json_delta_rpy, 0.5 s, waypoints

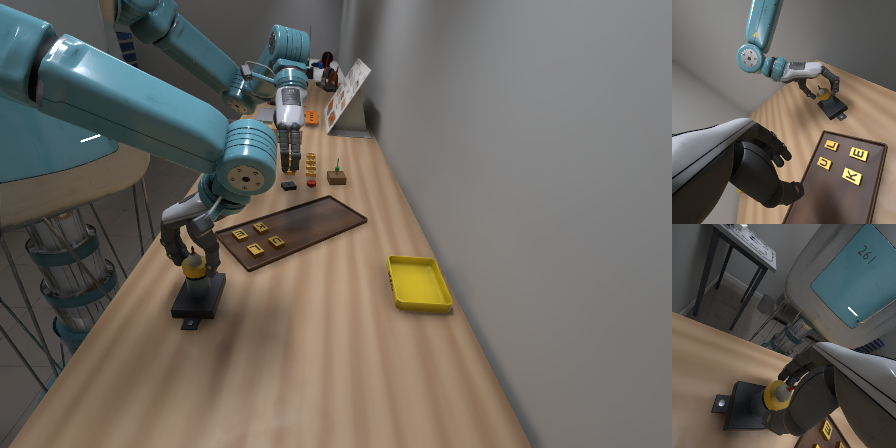R 428 -8 78, 1 0 -100, -100 -1 -1, 45, tips 15 17 124, 21 77 126, 4 77 125. L 429 243 171, 0 0 -100, -66 76 0, 33, tips 15 -22 125, 21 -70 125, 4 -71 125. Base. Camera 776 -279 423, -33 78 -53, 89 45 9

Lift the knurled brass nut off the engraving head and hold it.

{"right": {"position": {"x": -1.7, "y": 0.2, "z": -1.1}, "rotation": {"roll": 0.2, "pitch": 0.2, "yaw": -39.5}, "thumb": {"thumb_x": 0.3, "thumb_y": -0.3, "thumb_z": 0.0}, "index": {"index_x": -0.1, "index_y": -0.1, "index_z": 0.0}, "middle": {"middle_x": 0.0, "middle_y": -0.1, "middle_z": 0.0}}, "left": {"position": {"x": -0.1, "y": -0.1, "z": -0.2}, "rotation": {"roll": -0.1, "pitch": 0.0, "yaw": 0.1}, "grip": 0.34, "thumb": {"thumb_x": -0.5, "thumb_y": -0.2, "thumb_z": -0.3}, "index": {"index_x": 0.0, "index_y": 0.5, "index_z": 0.3}, "middle": {"middle_x": 0.0, "middle_y": 0.6, "middle_z": 0.2}}, "base": {"forward": -0.1, "left": 0.0, "turn_left": 0.0}}
